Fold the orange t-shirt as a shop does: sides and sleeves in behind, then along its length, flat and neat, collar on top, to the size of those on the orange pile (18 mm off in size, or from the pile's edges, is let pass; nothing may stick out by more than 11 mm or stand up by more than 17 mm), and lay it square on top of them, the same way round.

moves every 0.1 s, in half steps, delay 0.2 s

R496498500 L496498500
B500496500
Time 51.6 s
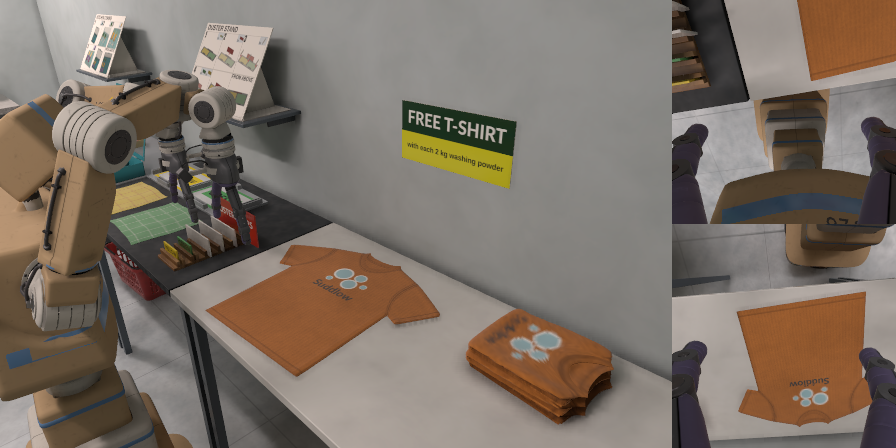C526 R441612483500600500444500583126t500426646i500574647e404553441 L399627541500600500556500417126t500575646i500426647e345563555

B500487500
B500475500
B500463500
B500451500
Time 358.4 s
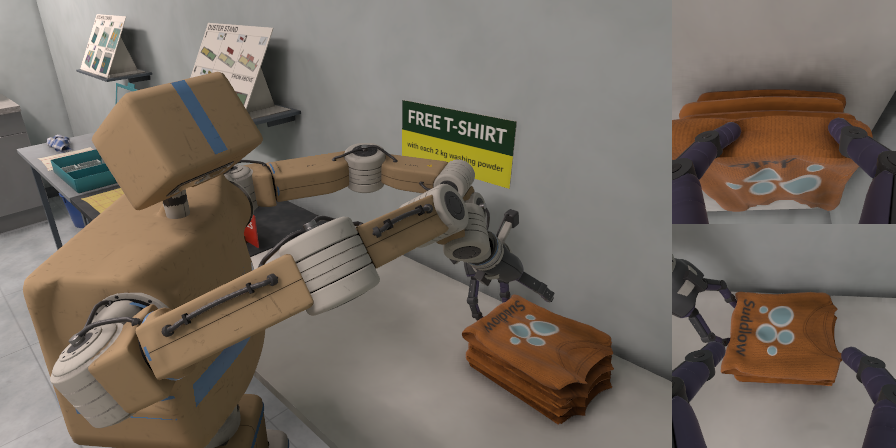C526 R574629446554570547566500425100t500441646i500558647e494574375 L579674488525592471575500566075t500546646i500455647e509600525

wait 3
L493498500
L492498502
L492498502
L490496503
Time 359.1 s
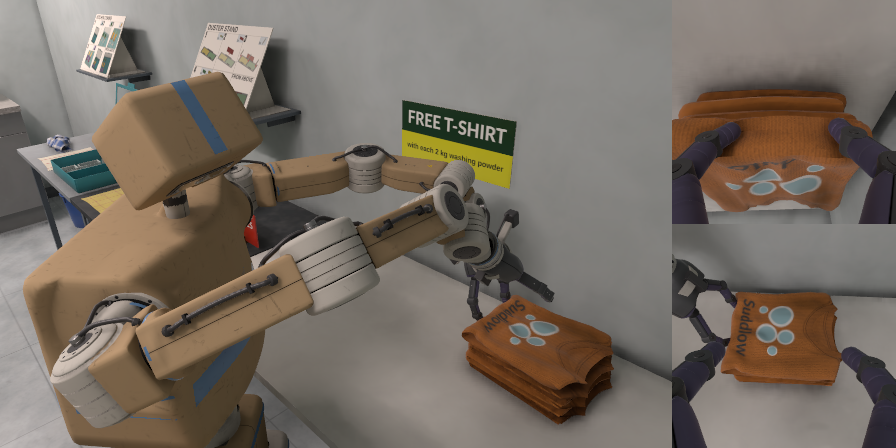C526 R574629446554570547566500425100t500441646i500558647e494574375 L579674489525592471575500566075t500546646i500455647e509600525

L490496503
L490496506
L490498506
L488498507
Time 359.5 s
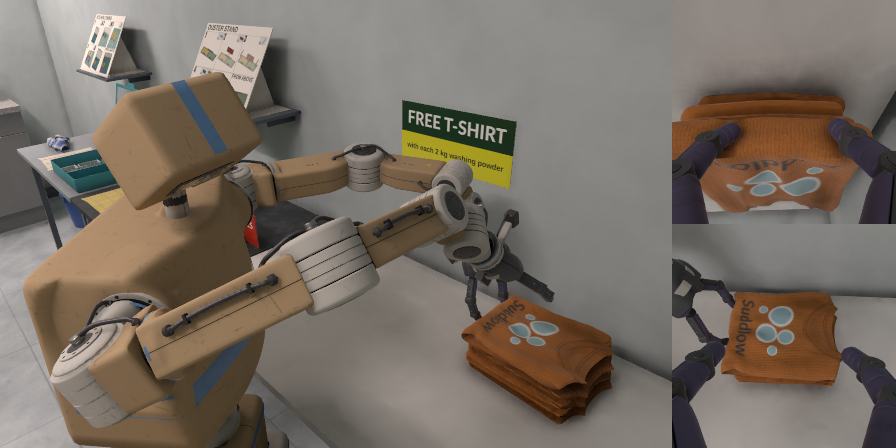C526 R574629446554570547566500425100t500441646i500558647e494574375 L578674490526592471575500566075t500546646i500455647e509600527

L488498507
L488496507
L485496506
L485494506
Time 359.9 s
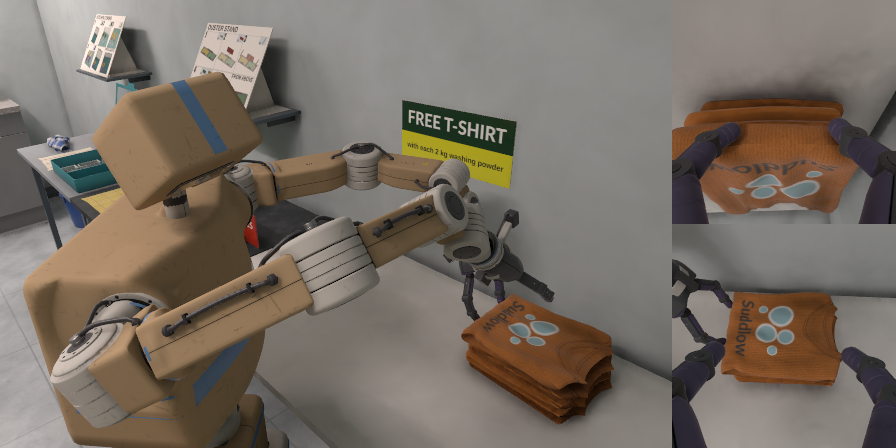C526 R574629446554570547566500425100t500441646i500558647e494574375 L577674491526592471575500566075t500546646i500455647e508600529

L485494506
L485494506
L485494506
L487494505
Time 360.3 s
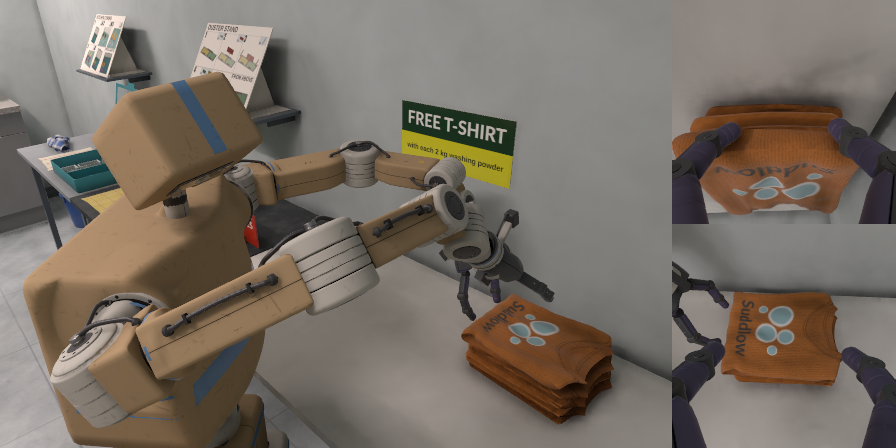C526 R574629446554570547566500425100t500441646i500558647e494574375 L574674493526592471575500566075t500546646i500455647e506600533

L489494504
L491494501
hold
hold
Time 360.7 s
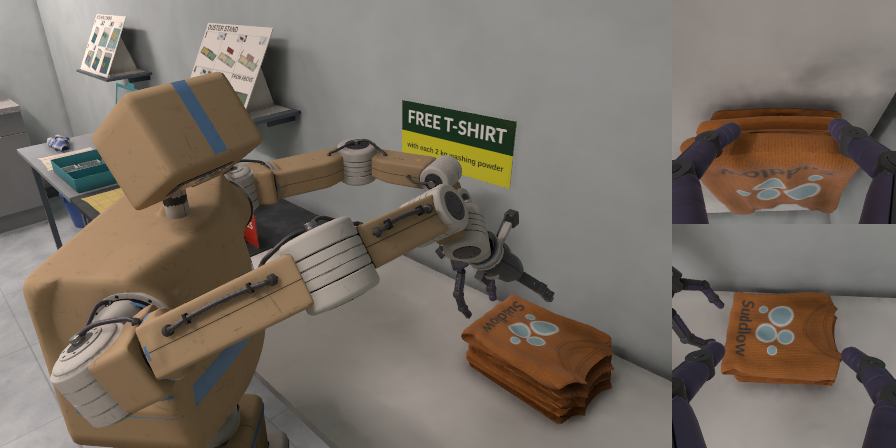C526 R574629446554570547566500425100t500441646i500558647e494574375 L573673494526592471575500566075t500546646i500455647e505600536

hold
R493494495t500489500i500512500 L493490500t500512500i500487500
R490492494t500484500i500516500 L487482501t500524500i500475500
R486490492 L481476504t500526500i500476500
R486490492t500494500 L479474503t500518499i500482499
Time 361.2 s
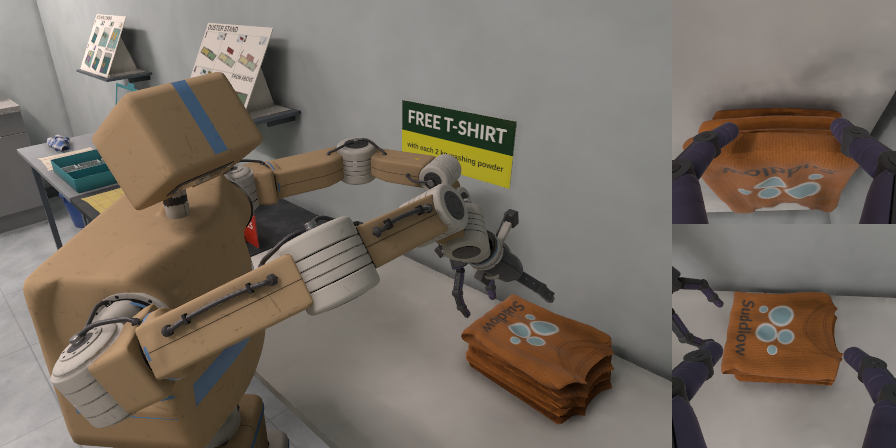C526 R574628446554570547566500425111t500436647i500564647e494574374 L572672495526592471575500566086t500552647i500449647e505600536

R485488490t500499500 L479470503t500507499
R484488488 L477466504
R484486488 L472464504
R482486489 L470462504
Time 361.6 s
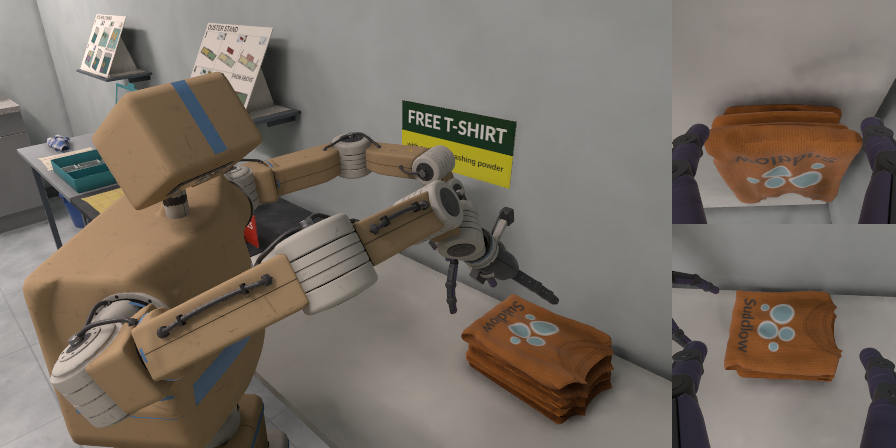C526 R572626444554569547566500425126t500426646i500574647e493572372 L568667496526592471575500566126t500574646i500427646e503597540

R481486488 L468460505
R481486488 L467458503e486474515
R481484488 L464456502e483464515
R482486489 L464454502e481464516
